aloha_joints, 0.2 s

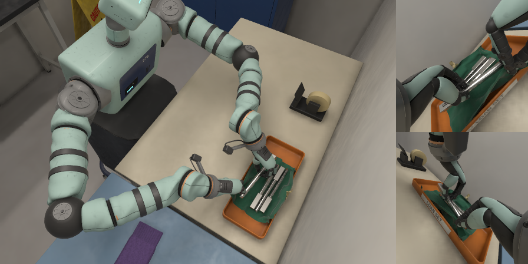R joints 80 73 -69 112 69 -37 66, 585 -135 59, 10 37 -93, 90 36 24, 0, tips 9 40 104, 15 39 104, 1 42 107. L joints 91 24 -59 79 72 -97 94, 628 -48 54, 1 -2 -100, -99 11 -2, 8, tips 11 -30 103, 17 -49 104, 4 -50 105. Torso joints 150. Base. Camera 654 -457 883, -28 44 -85, 85 52 -1
[1.581, 0.413, -1.031, 1.380, 1.255, -1.702, 1.637, 0.10, 0.011, -0.030, 0.103, 0.017, -0.049, 0.104, 0.004, -0.050, 0.105, 1.400, 1.275, -1.211, 1.957, 1.196, -0.654, 1.155, 0.00, 0.009, 0.040, 0.104, 0.015, 0.039, 0.104, 0.001, 0.042, 0.107, 0.150, 0.000, 0.000, 0.000]

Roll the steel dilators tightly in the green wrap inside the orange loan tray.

[1.580, 0.414, -1.030, 1.382, 1.255, -1.701, 1.637, 0.00, 0.016, -0.057, 0.090, 0.017, -0.032, 0.096, 0.004, -0.040, 0.100, 1.399, 1.275, -1.211, 1.957, 1.195, -0.654, 1.155, 0.00, 0.014, 0.053, 0.099, 0.016, 0.030, 0.100, 0.004, 0.034, 0.103, 0.150, 0.000, 0.000, 0.000]
